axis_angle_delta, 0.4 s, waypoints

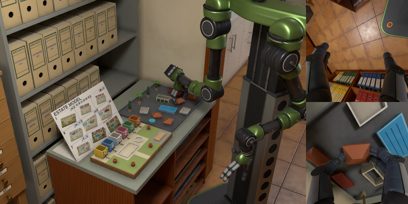R 60 -548 826, 0 -1 -100, 100 9 0, 55, tips 0 -36 145, 12 36 147, -12 36 147. L 235 215 828, 43 0 -90, -90 1 -43, 126, tips 0 75 145, 12 -74 147, -12 -74 147. Base. Camera 1261 1211 2095, -42 -74 -52, -87 49 0

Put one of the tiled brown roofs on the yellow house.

right position: 10.4 4.2 7.3; rotation: 0.01 0.00 1.00 18.2; gripper: 4.0; thumb: 0.0 1.2 -0.2; index: 0.0 -1.0 -0.1; middle: 0.0 -1.1 -0.1
left position: 0.1 0.0 0.0; rotation: -0.56 0.82 -0.13 0.1
base: 0.0 0.0 0.0
